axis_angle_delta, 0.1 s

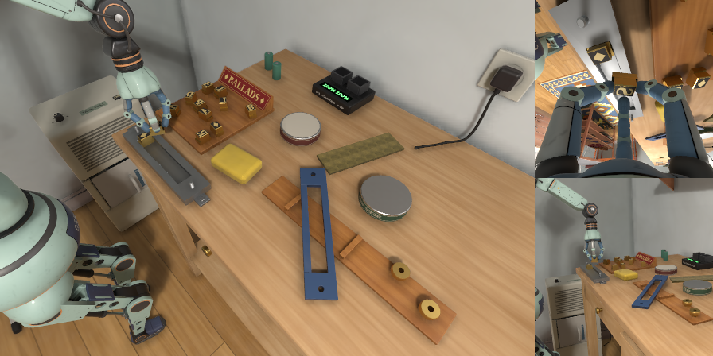R 370 -60 1067, -1 -23 -97, 78 -61 14, 23, tips 0 -23 146, 20 14 147, -10 6 142. Base. Camera 270 -696 1577, 36 52 -78, 82 -57 0

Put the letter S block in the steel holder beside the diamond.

position: -1.8 0.0 -0.7; rotation: -0.10 0.07 0.99 12.6; gripper: 0.9; thumb: 0.0 0.7 -0.2; index: -0.9 -1.3 -0.6; middle: 0.0 0.0 0.0
